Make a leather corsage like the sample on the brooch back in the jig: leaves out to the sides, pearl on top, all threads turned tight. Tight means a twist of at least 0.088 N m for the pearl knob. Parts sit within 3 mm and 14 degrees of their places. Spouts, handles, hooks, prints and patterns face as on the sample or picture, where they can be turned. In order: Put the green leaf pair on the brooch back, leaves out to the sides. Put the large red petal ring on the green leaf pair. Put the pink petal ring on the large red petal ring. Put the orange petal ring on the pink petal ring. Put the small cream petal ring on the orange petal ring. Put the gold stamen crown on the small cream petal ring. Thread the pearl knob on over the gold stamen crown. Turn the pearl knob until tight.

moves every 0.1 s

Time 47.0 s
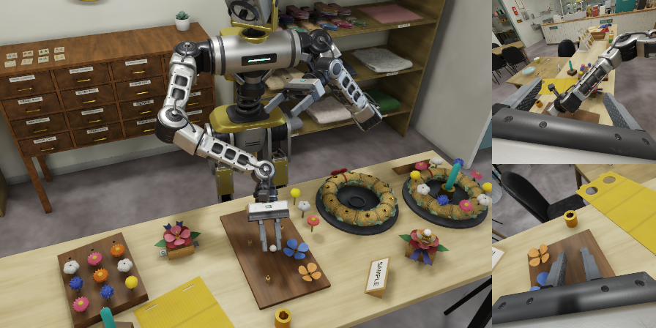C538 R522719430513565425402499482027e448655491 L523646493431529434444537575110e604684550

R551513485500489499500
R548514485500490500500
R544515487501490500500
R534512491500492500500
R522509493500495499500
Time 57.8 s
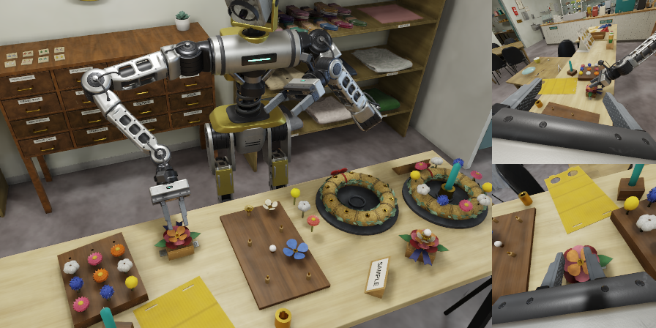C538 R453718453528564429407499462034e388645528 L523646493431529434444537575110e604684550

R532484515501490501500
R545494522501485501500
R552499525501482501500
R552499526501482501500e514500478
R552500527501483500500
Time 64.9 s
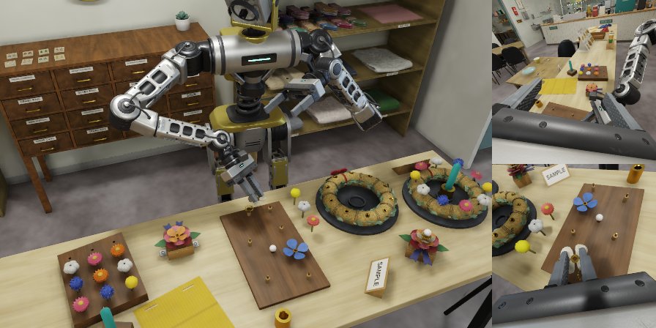C538 R509718482555569453436500423019e413653502 L523646493431529434444536575110e604684551

R469492482500519500500
R470494482500519500500
R470496483499519500500
R470497483499519500500
R470498484500519500500
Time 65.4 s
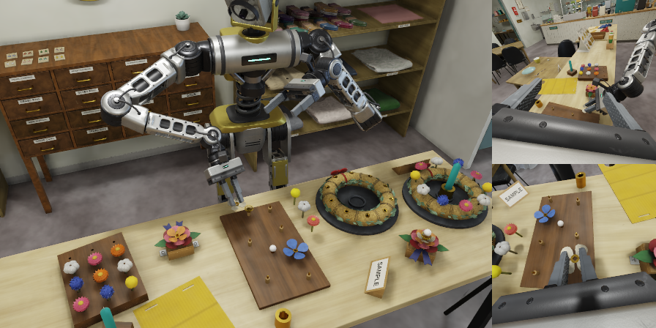C538 R493715473536569437413500450019e406652507 L523646493431529434444536575110e604684551

R470498484500519500500
R470499484500518500500
R470500485500518501500
R470500485500519501500
R470500485500519500500
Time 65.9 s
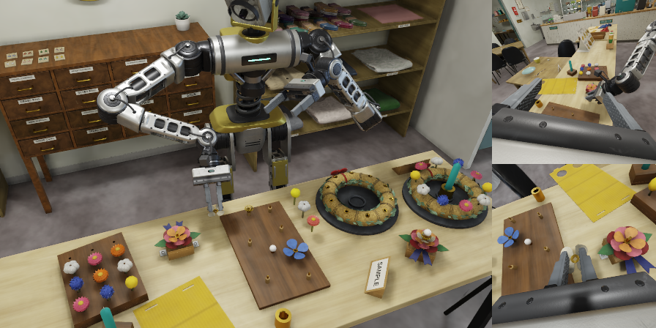C538 R477715464512569429402499483019e403652510 L523646493431529434444536575110e604684551

R470501485500519500500
R470500486499519500500
R470500486500519500500e500496499
R471500486500518500500
R471500486500518501500
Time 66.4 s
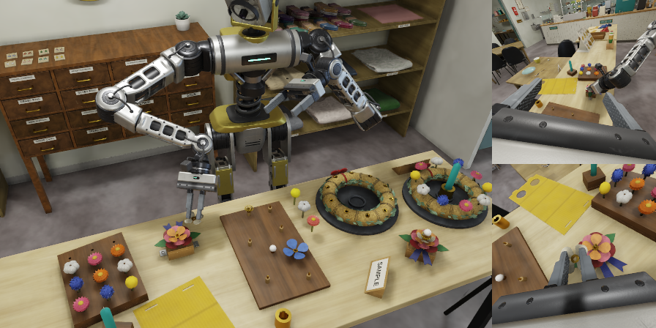C538 R461715456488569429401500517019e402651511 L523646493431529434444536575110e604684551

R471502487500519501500
R474503489500517500500
R478506491500514500500
R486511494500509500500
R494514497
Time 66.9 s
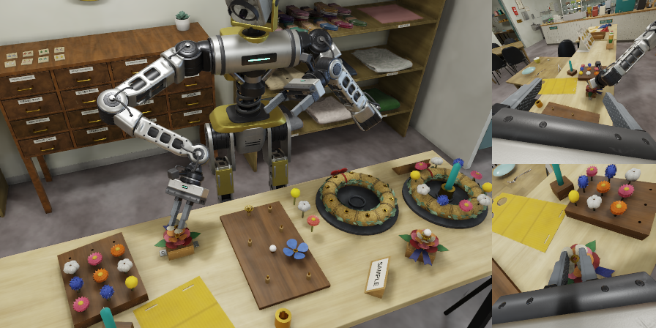C538 R450719452470569434409499541019e403653510 L523646493431529434444536575110e604684551

R498510499
R499504500500500500500
hold
hold
R501500500500499500500
R501500501500496500500
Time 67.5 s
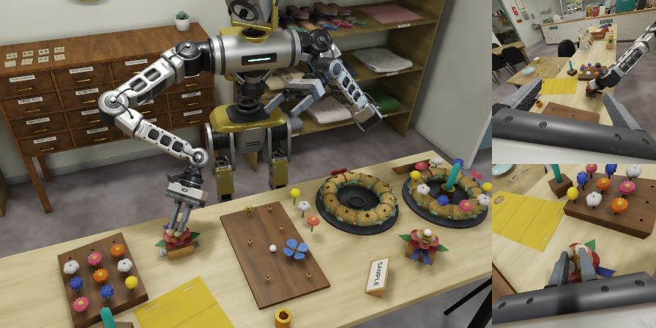C538 R450721451471569434408499540019e404654510 L523646493431529434444536575110e604684551

R501501501500496500500
R500503501
R500505500500499500500
R500505500
R500505500
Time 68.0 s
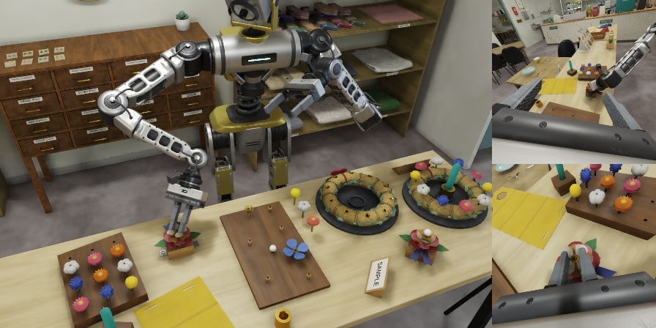C538 R450722452473569433407499537019e403654511 L523646493431529434444536575110e604684551

R500505500
R500506500
R500506500
R500505501
R500505500
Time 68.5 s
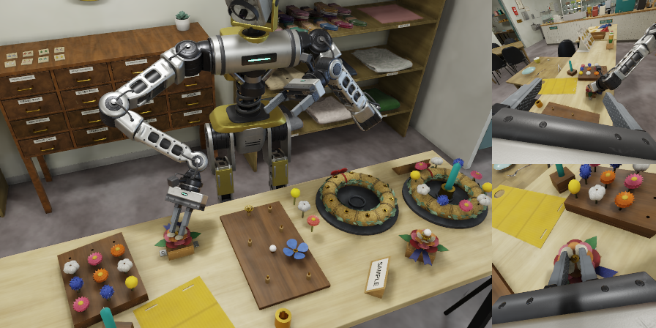C538 R450725452473569433407499537019e404655511 L523646493431529434444536575110e604684551

R500504500
hold
R500500500500500500510
R500500500500500500507
hold
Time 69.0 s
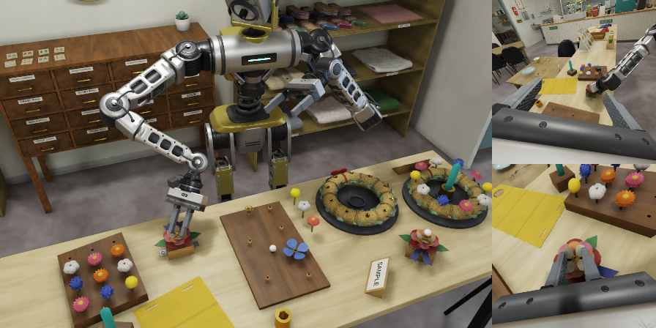C538 R450726452473569433407499537026e404656510 L523646493431529434444537575110e604684551

hold
hold
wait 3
R500491500
R501482501500500500516
R507475503500498500500
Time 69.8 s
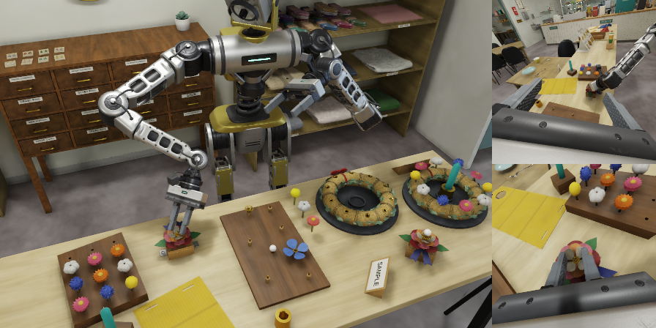C538 R450722452473569433407499536031e403654511 L523646493431529434444536575110e604684551

R515476508500496500500
R528483515500492500500
R539494523500488500500e511502490
R545499526500486500500e516505487
R547500527500485500500e520508486
